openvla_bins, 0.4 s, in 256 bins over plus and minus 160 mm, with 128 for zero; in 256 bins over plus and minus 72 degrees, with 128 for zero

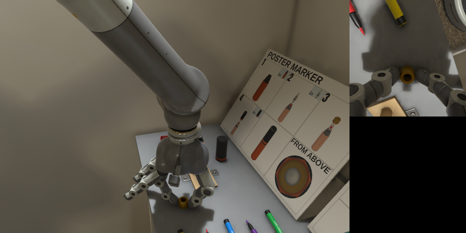R 20 194 656, 2 87 50, -97 -10 22, 22, tips 0 -24 176, 30 124 157, 0 21 179, -30 125 157. Camera 519, -2 -87 -50

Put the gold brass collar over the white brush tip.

128 117 122 128 125 126 6 128 140 122 128 120 134 128 107 118 128 120 134
